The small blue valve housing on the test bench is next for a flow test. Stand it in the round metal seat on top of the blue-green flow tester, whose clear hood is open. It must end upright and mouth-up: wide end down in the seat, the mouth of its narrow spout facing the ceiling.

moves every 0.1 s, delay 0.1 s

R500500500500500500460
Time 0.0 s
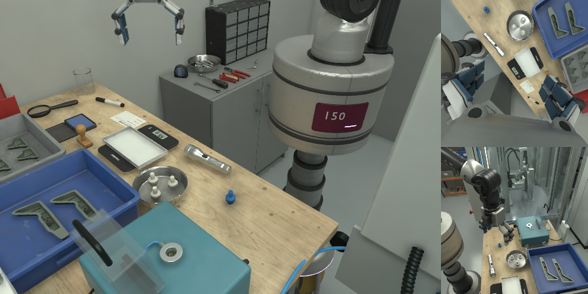C536 R462565444500600500400500498120e537471463

R503504497500503500460
R509510493500507500460
R517520486500510500460
R524529480500511500460
R529536475500511500460
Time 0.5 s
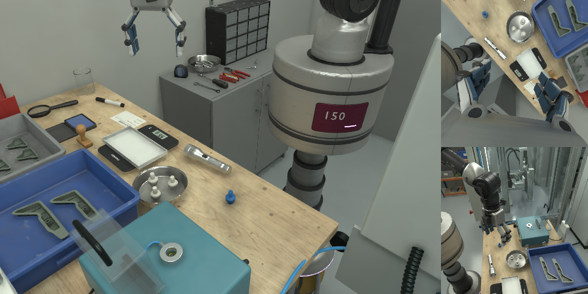C536 R467570441500600500400500507097e538471462

R531538474500511500468
R532538474500511500500
R533538474500512500500
R532539473499512500500
R532539473499511500500
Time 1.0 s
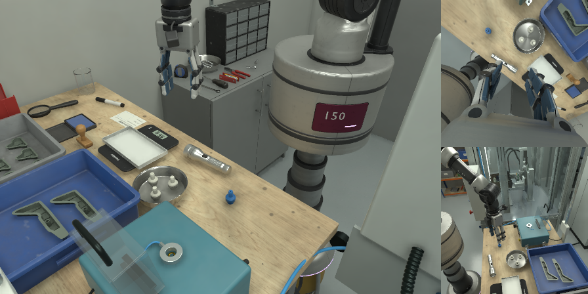C536 R482589428500600501404500527060e539472454

R532539474499511499500
R532539474500511499500
R531538474500511500500
R532539474500511500500
R531541475499511500500
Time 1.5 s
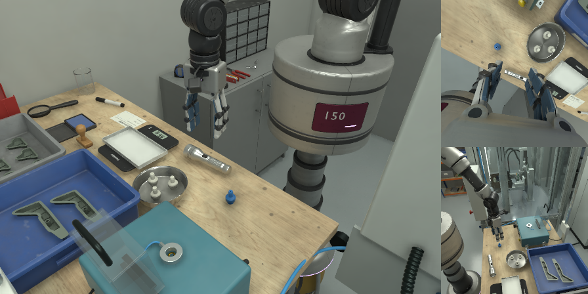C536 R497608415500600501410500544060e538477443

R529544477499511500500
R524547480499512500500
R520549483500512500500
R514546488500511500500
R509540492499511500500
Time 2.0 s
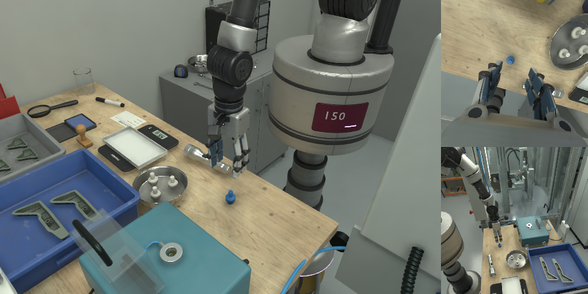C536 R509630405500600501421499561060e535489429

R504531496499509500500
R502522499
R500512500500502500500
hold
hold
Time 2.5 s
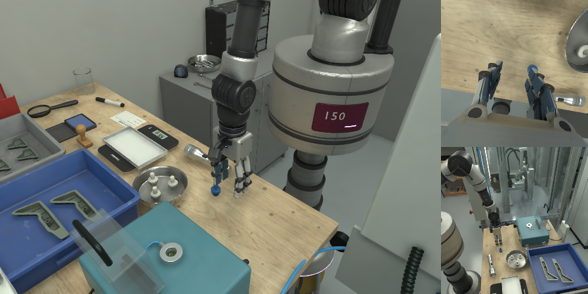C536 R511642403500600500428500569060e531500422

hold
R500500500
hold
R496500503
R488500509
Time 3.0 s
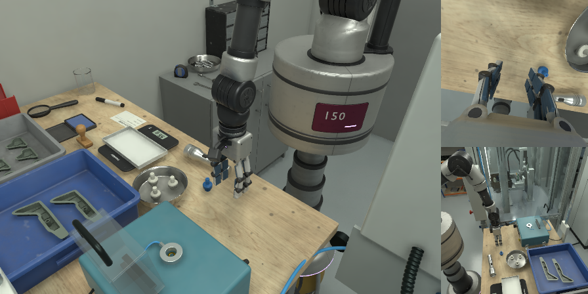C536 R511642404500600500428500569060e531500422

R479500516
R473500521
R473500522
R478500517
R487500510
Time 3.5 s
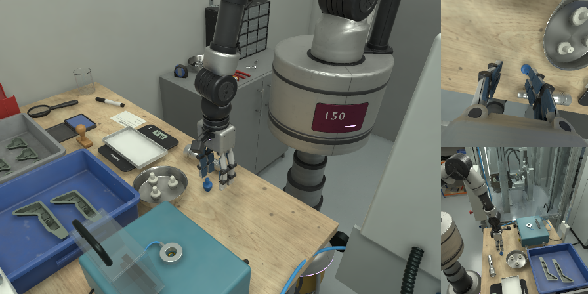C536 R500642412500600500428500569060e525501428

R494500504
hold
hold
hold
R495503503500500500488
R492508506
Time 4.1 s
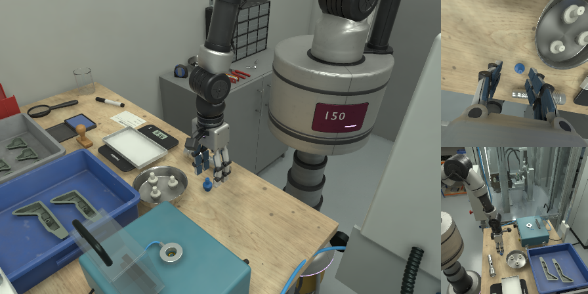C536 R498642414500600500428500569060e523502431

R491515507
R495520505
R497520502
R500517501
R500512500
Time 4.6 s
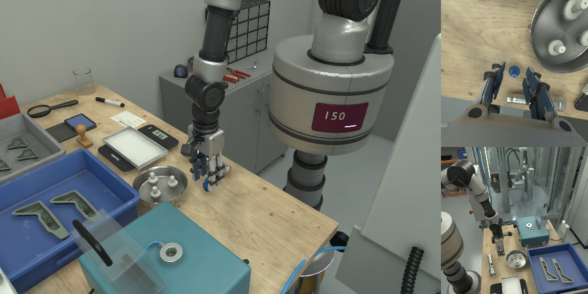C536 R495648416500600500428500569048e519508431

R500508500
hold
R500502500
hold
R500500500500500500468
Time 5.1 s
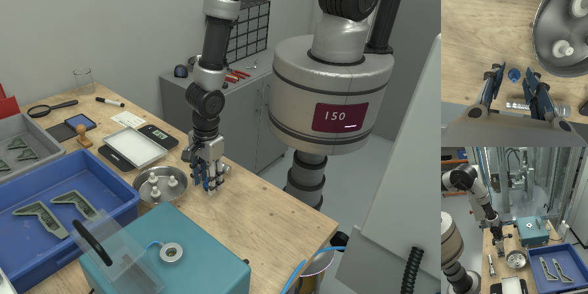C536 R495653416500600500428500569048e518511430

hold
hold
hold
hold
hold
